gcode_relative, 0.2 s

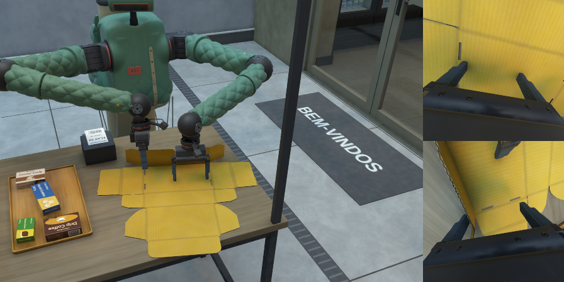R 774 -209 64, 26 -4 -97, 91 -33 25, 110. L 879 -70 16, 14 -5 -99, -33 -94 0, 109. Base. Camera 2112 -613 1036, -75 38 -54, 44 90 2

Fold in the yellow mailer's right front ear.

T1 G91 G1 X-26.5 Y-20.2 Z-6.0 A-3.0 B-4.6 C-0.4 S110.0
T2 G91 G1 X0.1 Y0.3 Z-0.1 A0.0 B0.0 C0.0 S110.0
